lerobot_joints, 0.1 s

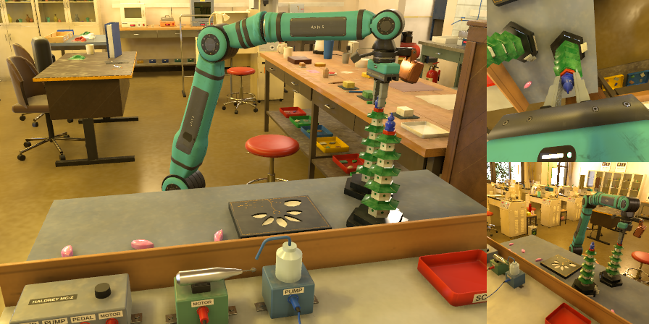R joints -63 12 75 0 93 -36, 385 640 301, 0 0 -100, -99 -16 0, 22. Camera 1660 185 619, -93 3 -37, 4 100 0
{"j1.pos": -63.2, "j2.pos": 12.1, "j3.pos": 74.7, "j4.pos": -0.2, "j5.pos": 93.0, "j6.pos": -36.1, "grip.pos": 20}

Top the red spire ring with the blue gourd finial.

{"j1.pos": -63.2, "j2.pos": 12.1, "j3.pos": 75.0, "j4.pos": -0.2, "j5.pos": 92.7, "j6.pos": -36.1, "grip.pos": 11}
